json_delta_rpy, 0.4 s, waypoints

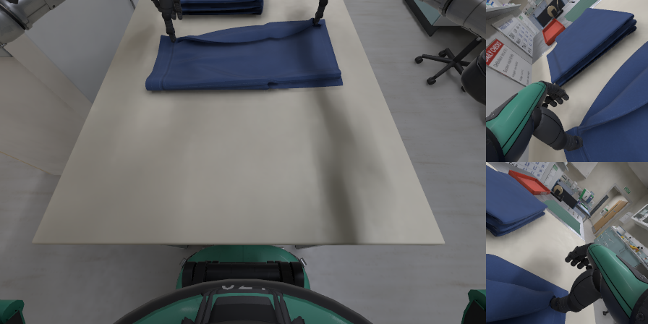R 836 -213 45, 31 0 -95, 95 1 31, 74, tips 15 2 124, 21 91 126, 4 91 126, -13 92 121, -28 92 108. L 743 185 42, 7 1 -100, -100 0 -7, 74, tips 14 -2 125, 21 -91 125, 4 -91 125, -13 -92 122, -27 -93 107. Base. Head 0 50. Camera 174 0 356, 44 0 -90, 0 -100 0

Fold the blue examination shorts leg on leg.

{"right": {"position": {"x": 11.7, "y": 1.6, "z": 2.1}, "rotation": {"roll": 0.0, "pitch": -3.0, "yaw": 0.0}, "grip": 0.83, "thumb": {"thumb_x": 0.0, "thumb_y": -3.0, "thumb_z": 0.0}, "index": {"index_x": 0.0, "index_y": 3.3, "index_z": 0.0}, "middle": {"middle_x": 0.0, "middle_y": 3.3, "middle_z": 0.0}, "ring": {"ring_x": 0.0, "ring_y": 3.3, "ring_z": 0.1}, "little": {"little_x": 0.2, "little_y": 3.6, "little_z": -1.5}}, "left": {"position": {"x": 9.6, "y": -0.6, "z": 0.9}, "rotation": {"roll": 0.0, "pitch": -1.9, "yaw": 0.0}, "grip": 0.84, "thumb": {"thumb_x": 1.0, "thumb_y": 3.2, "thumb_z": 0.0}, "index": {"index_x": 0.0, "index_y": -3.3, "index_z": 0.0}, "middle": {"middle_x": 0.0, "middle_y": -3.3, "middle_z": 0.0}, "ring": {"ring_x": 0.0, "ring_y": -2.2, "ring_z": 0.0}, "little": {"little_x": 0.0, "little_y": -3.3, "little_z": -0.7}}, "head": {"pan": 0.0, "tilt": -0.1}}
